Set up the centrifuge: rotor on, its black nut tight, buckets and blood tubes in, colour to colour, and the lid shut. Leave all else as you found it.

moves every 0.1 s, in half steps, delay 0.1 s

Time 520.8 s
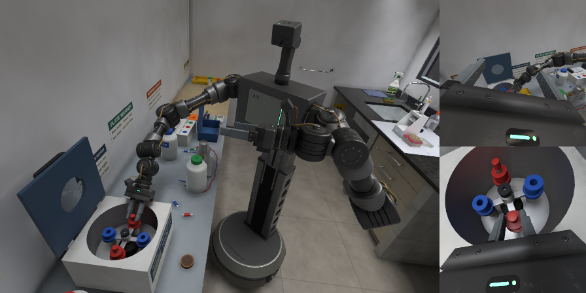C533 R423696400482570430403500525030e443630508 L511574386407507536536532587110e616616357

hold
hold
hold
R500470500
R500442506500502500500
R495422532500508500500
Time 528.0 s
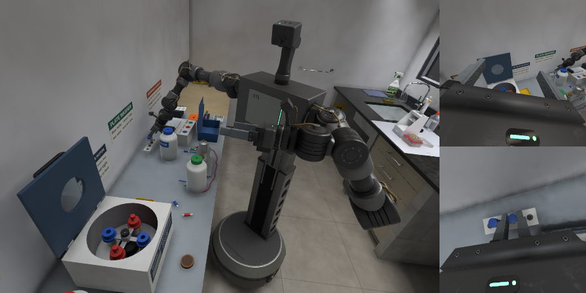C533 R391711588442581508513500599018e457602609 L511574386407507536536532587110e616616357

R500456500
R500412500
R501382496500498500500e553454549
R502380486
R498384470500496500500
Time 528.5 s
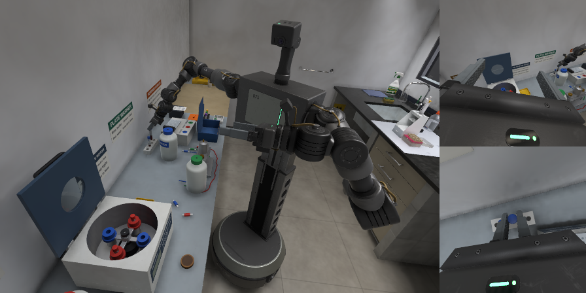C533 R391694588442581508513500599018e463596615 L511574386407507536536532587110e616616357

R495392453500492500500
R491406431500488500500
R488420411500486500500
R488440397500484500500
R489456386500484500500
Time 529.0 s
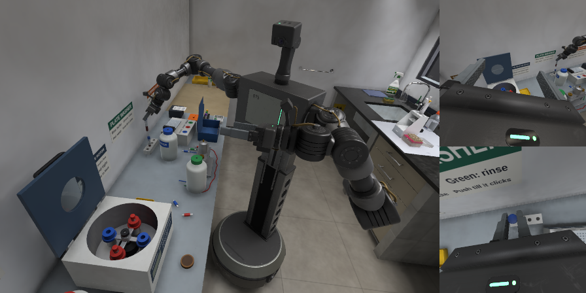C533 R389669570441581502502500600018e464593616 L511574386407507536536532587110e616616357

R489470380500482500500
R488478378500482500500
R488482378500482500500
R488482376500482500500
R490482378500480500500
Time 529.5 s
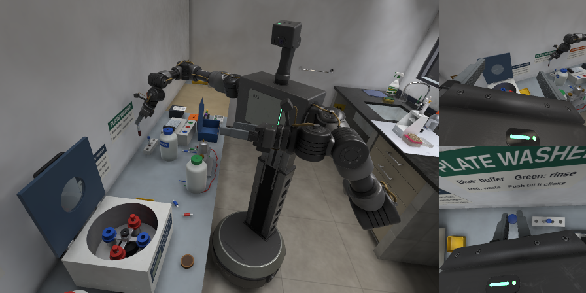C533 R386663539442581492487500599018e449600600 L510574386407507536536532587110e616616357

R491484379500480500500e446514420
R494484377500480500500
R494482377500482500500
R498484377500480500500
R501484375500480500500e461496412
